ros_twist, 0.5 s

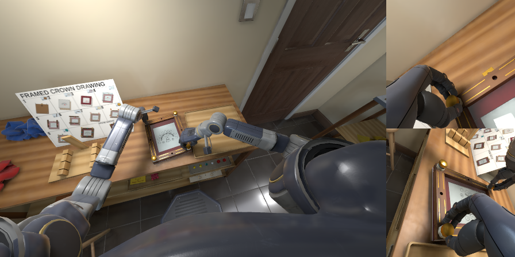R 382 -57 853, 1 1 -100, 33 94 1, 12, tips 6 34 123, 25 61 125, 7 62 125, -10 43 55, -22 42 51. L 597 154 852, 0 0 -100, -100 -9 0, 14, tips 20 -33 124, 23 -62 124, 6 -63 125, -10 -43 56, -22 -42 51. Base. Head -13 57. Camera 99 -16 1467, 53 -12 -84, -22 -97 0

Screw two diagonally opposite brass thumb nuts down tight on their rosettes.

right_twist: {linear: {x: -0.001, y: 0.000, z: 0.000}, angular: {x: 0.00, y: 0.01, z: 0.23}}
right_gripper: {position: 0.000}
right_thumb: {thumb_x: 0.002, thumb_y: 0.000, thumb_z: -0.001}
right_index: {index_x: 0.000, index_y: 0.000, index_z: 0.000}
right_middle: {middle_x: 0.000, middle_y: 0.000, middle_z: 0.000}
right_ring: {ring_x: 0.000, ring_y: 0.000, ring_z: 0.000}
right_little: {little_x: 0.000, little_y: 0.000, little_z: 0.000}
left_twist: {linear: {x: 0.001, y: 0.001, z: 0.000}, angular: {x: 0.00, y: 0.00, z: -0.19}}
left_gripper: {position: 0.000}
left_thumb: {thumb_x: -0.004, thumb_y: 0.000, thumb_z: 0.000}
left_index: {index_x: 0.000, index_y: 0.000, index_z: 0.000}
left_middle: {middle_x: 0.000, middle_y: 0.000, middle_z: 0.000}
left_ring: {ring_x: 0.000, ring_y: 0.000, ring_z: 0.000}
left_little: {little_x: 0.000, little_y: 0.000, little_z: 0.000}
cmd_vel: {linear: {x: 0.000, y: 0.000}, angular: {z: -0.002}}
head: {pan: 0.00, tilt: 0.00}
